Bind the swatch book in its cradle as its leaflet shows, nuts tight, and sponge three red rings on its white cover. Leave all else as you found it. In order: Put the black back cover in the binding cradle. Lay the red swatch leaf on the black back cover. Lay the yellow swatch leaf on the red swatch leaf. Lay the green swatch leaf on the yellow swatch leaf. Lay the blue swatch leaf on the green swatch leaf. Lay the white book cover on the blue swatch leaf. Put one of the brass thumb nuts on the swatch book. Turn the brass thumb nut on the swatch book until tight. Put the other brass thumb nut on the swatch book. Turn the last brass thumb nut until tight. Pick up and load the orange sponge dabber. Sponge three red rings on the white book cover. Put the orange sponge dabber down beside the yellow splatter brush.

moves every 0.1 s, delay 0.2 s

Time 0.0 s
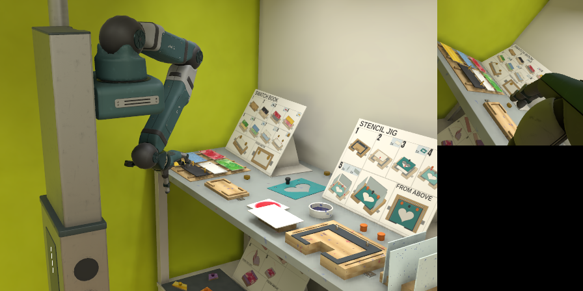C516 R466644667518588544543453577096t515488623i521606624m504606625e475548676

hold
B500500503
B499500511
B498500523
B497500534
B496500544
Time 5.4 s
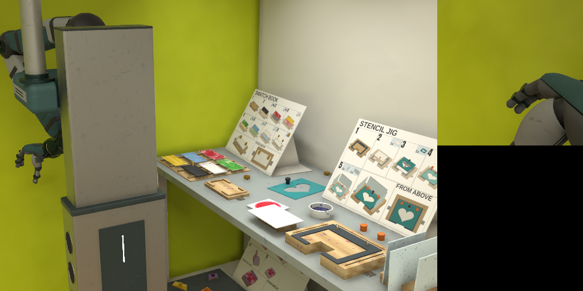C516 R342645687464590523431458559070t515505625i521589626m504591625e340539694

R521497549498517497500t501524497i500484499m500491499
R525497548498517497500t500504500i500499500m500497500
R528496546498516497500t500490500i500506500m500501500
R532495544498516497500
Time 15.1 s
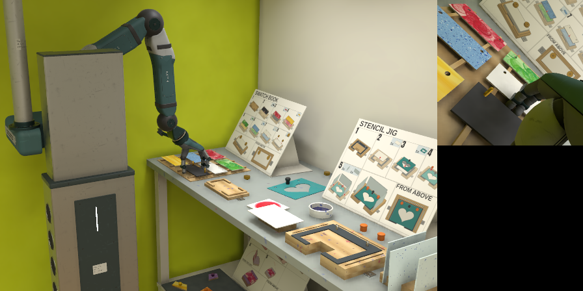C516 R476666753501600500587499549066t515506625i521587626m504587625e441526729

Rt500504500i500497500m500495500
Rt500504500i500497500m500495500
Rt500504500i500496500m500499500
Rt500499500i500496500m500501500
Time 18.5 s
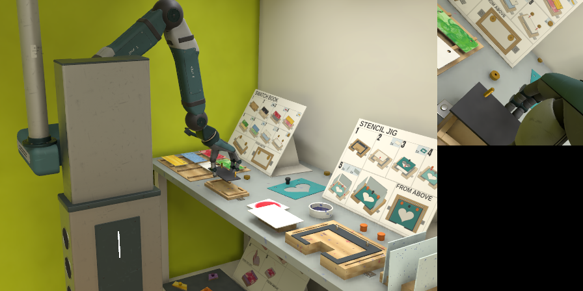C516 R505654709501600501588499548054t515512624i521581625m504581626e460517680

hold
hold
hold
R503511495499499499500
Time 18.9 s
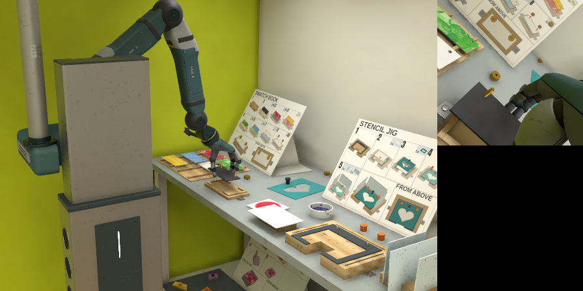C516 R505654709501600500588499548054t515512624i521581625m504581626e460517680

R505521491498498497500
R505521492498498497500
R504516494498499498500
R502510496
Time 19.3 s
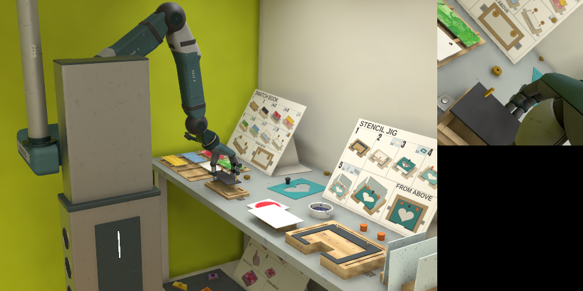C516 R506660707503600498587498550054t515512624i521581625m504581626e465523681

R501507499
hold
hold
hold
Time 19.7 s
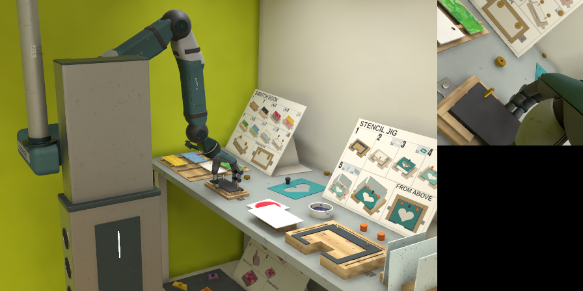C516 R507664706504600497586498551054t515512624i521581625m504581626e467526682

R501501500499500501500
R502500500498500502500
hold
Rt501505500i500498500m500498499
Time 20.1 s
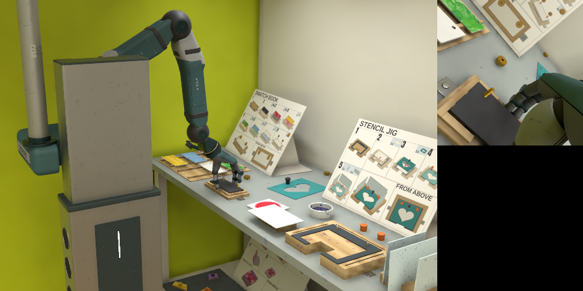C516 R507664706502600496586500551054t515512624i521581625m504581626e467525681

R500501500500500500500t500502500i500499500m500499500
Rt500499500i500501500m500501500
Rt500497500i500504500m500504500
Rt500495500i500506500m500506500
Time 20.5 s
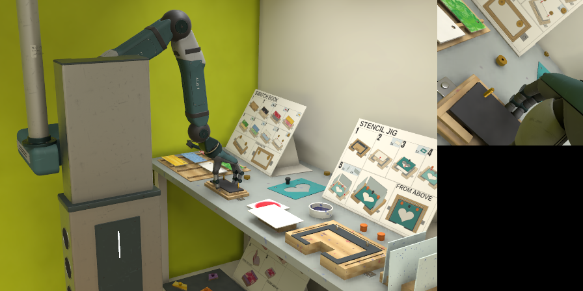C516 R507664706502600496586500551055t516511624i521581625m504581626e467525681

Rt500494500i500508500m500506500
Rt500496500i500508500
Rt500499500i500506500
Ri500502500
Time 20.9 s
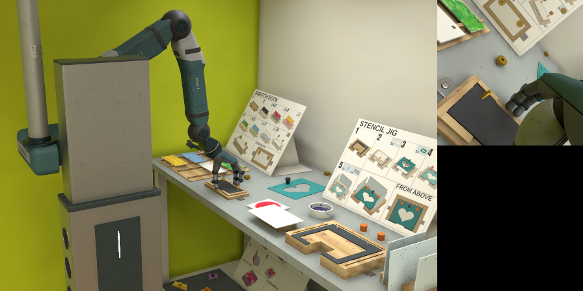C516 R507664706502600496586500551067t515505624i521588625m504587625e467526681

Ri500498500
R500500500
Rm500502500
hold
R500498500
R500489500
R501481503m500499500
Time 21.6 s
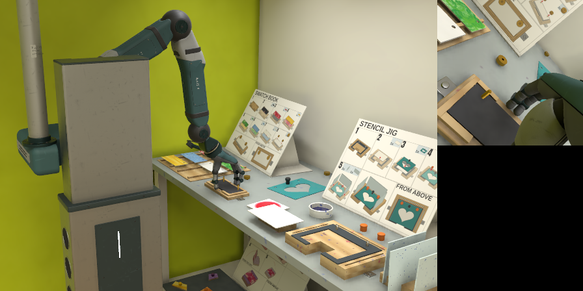C516 R507664706502600496586500551068t515505624i521588625m504589625e466525681

R504481516501498501500m500499500
R508486530501497501500
R511491541502497501500
R512494547502497501500
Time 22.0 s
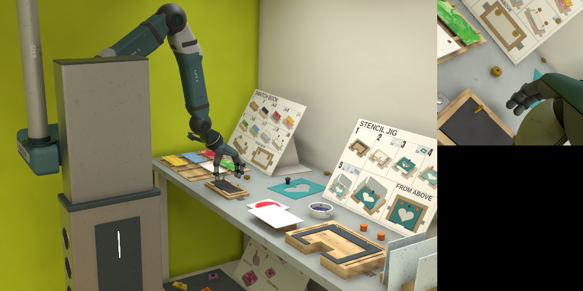C516 R509657712501600497585501553068t515505624i521588625m504588625e462520682

R511495549502497502500
R511496550503497502500
R512496550503498501500
R511496547503498501500
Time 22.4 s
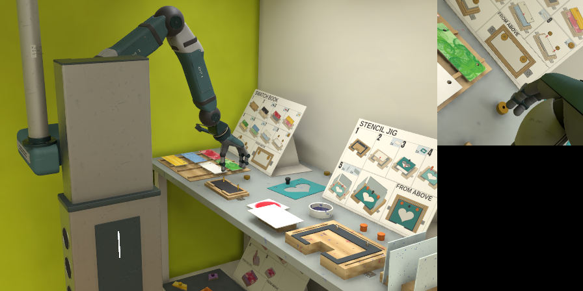C516 R515655733499600500582501557068t515505624i521588625m504588625e460524690

R508496538502498501500
R506497527
R503499514
hold
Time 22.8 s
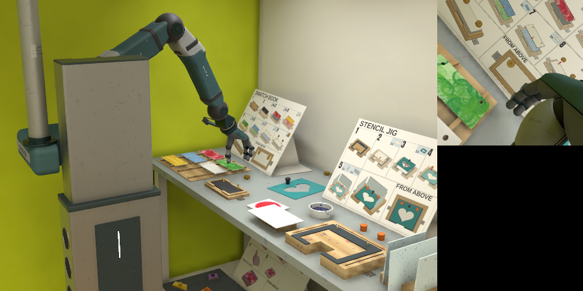C516 R519653750497600502581501559068t515505624i521588625m504588625e460529696

hold
R499499500
hold
B507500500
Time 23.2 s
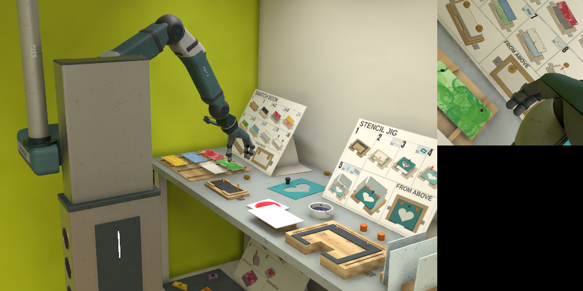C516 R520653751497600503581501559068t515505624i521588625m504588625e460529696

R500500500 B520500500
R499501502500500500500 B534500500
B545500499
B554500499
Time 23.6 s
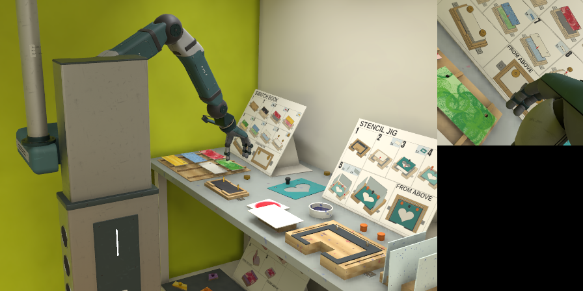C516 R516653758497600503581501559068t515505624i521588625m504588625e456529703

B558500499
B560500499
B558500499
B552500499
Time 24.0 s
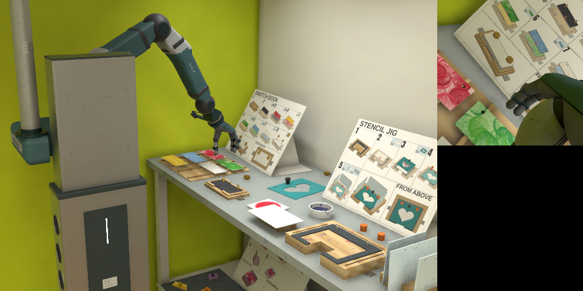C516 R504653779497600503581501559068t515505624i521588625m504588625e444530725

B542500499
B531500499
B518500500
hold
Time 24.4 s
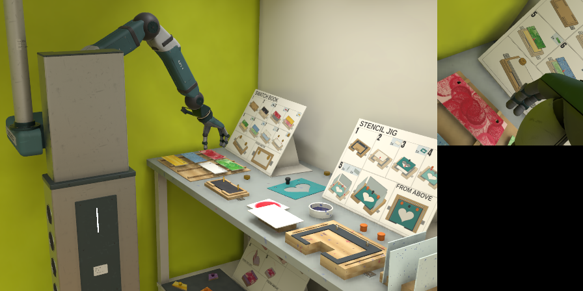C516 R495653796497600503581501559068t515505624i521588625m504588625e435530741

hold
hold
hold
hold
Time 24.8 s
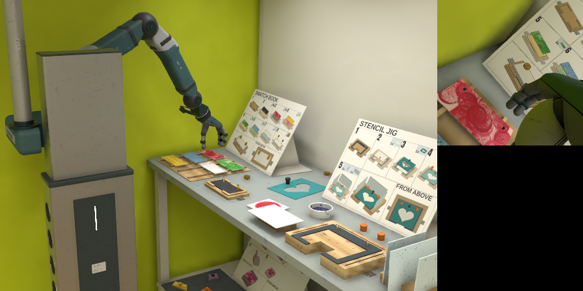C516 R494653797497600503581501559068t515505624i521588625m504588625e434530742

hold
R500505507500499500500
R499510515501498499500
R499515520501497499500
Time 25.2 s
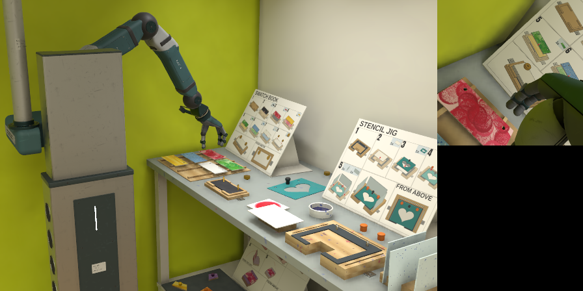C516 R494654798497600503581501559068t515505624i521588625m504588625e434531743

R499517521501497499500
R499516515
R499514508
R499513503
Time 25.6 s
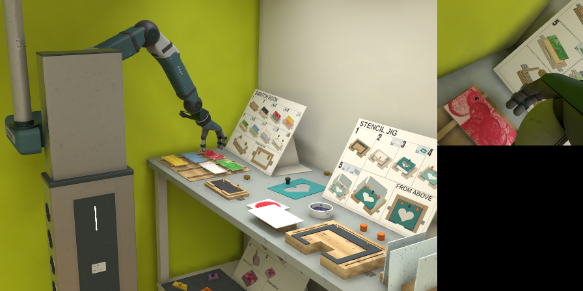C516 R494661806498600504578499562068t515505624i521588625m504588625e435538748

R500511501
R499508500
R499504500
hold
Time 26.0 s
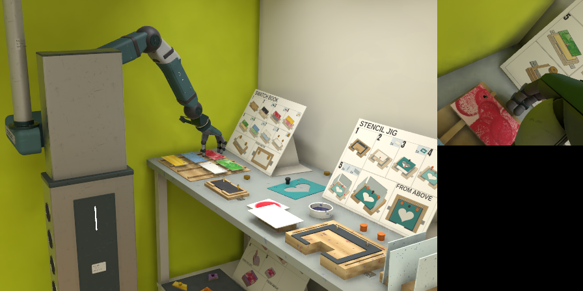C516 R494666807498600504578499562068t515505624i521588625m504588625e436542749

hold
Rt500506500i500495500m500495500
hold
Rt500506500i500495500m500495500
Rt500505500i500495500m500495500
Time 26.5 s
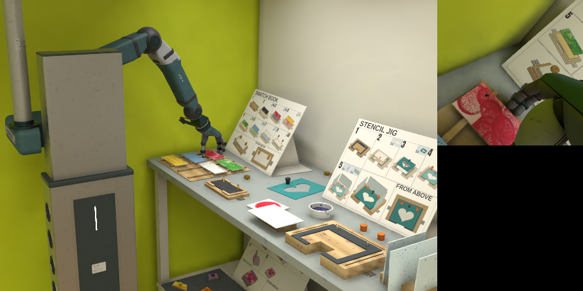C516 R493666807498600504578499562063t515508624i521586625m504586625e436543749

Rt500505500i500495500m500495500
Rt500499500i500501500m500495500
Rt500501500i500499500m500499500
Rt500506500i500497500
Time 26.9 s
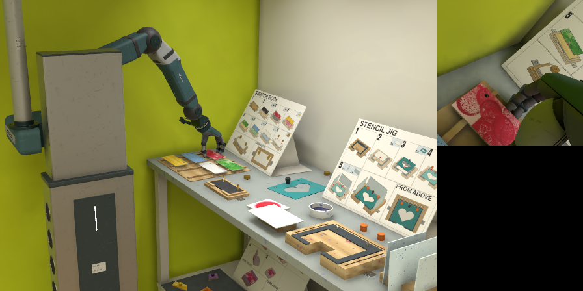C516 R493666807498600504578499562055t515511624i521582625m504581625e436543749

R500499500
R500492500
R499484499m500498500
R494481494
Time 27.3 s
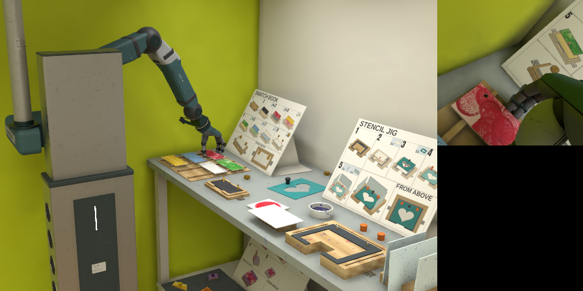C516 R493666807498600504578499562055t515512624i521582625m504581626e436541749

R487483488
R478488480
R471493473
R467495470
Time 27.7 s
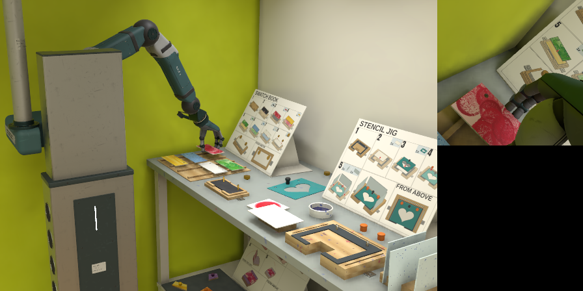C516 R489658803498600505578499562055t515512624i521583625m504581626e433532746

R466495469
R466495470
R469496471
R475497477
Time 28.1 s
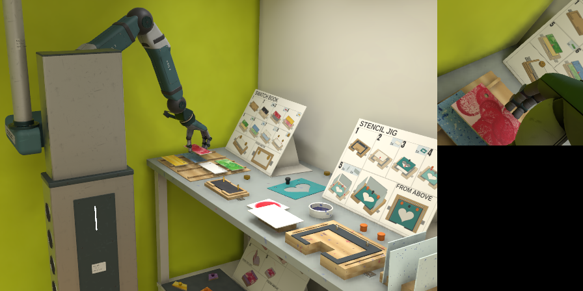C516 R475656790498600505578498562055t515512624i521583625m504581626e428522742

R482498484
R491499492
hold
hold
